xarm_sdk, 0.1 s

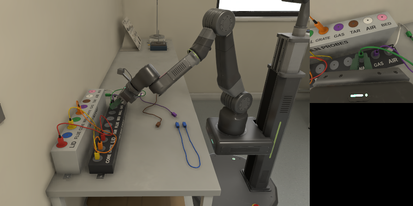R 671 142 79, 70 -13 -70, -18 -98 0, 13. Base. Camera 494 1053 567, -1 -89 -46, -100 1 0
arm.set_servo_cartesian([671.2, 142.1, 79.2, -180.0, -45.8, -10.3])
arm.set_gripper_position(99)
base.move(0.0, 0.0, 0.0)

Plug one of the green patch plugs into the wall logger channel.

arm.set_servo_cartesian([671.0, 142.1, 71.4, -180.0, -45.8, -10.3])
arm.set_gripper_position(0)
base.move(0.1, 0.0, 0.0)
